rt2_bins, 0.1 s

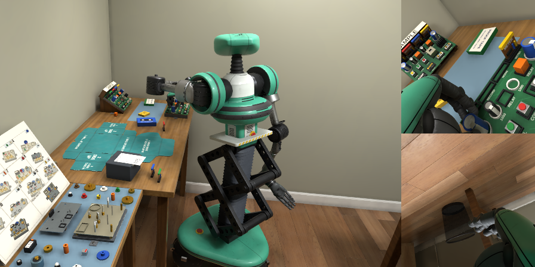R -200 -287 452, -95 32 -1, -20 -63 -75, 96, tips 15 -12 123, 21 106 124, 4 106 125, -13 107 122, -28 104 102. L 566 -4 869, 13 1 -99, -94 -31 -12, 18, tips 14 -28 125, 24 -61 126, 6 -63 125, -10 -43 56, -22 -42 50. Base. Camera -964 1167 1546, 67 -62 -41, -66 -75 7

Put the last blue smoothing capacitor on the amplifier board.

0 128 128 128 128 128 128 0 128 128 128 128 128 128 128 128 128 128 128 128 128 128 128 127 128 127 128 128 128 246 128 129 128 128 128 128 128 127 128 128 128 128 128 128 128 128 128 128
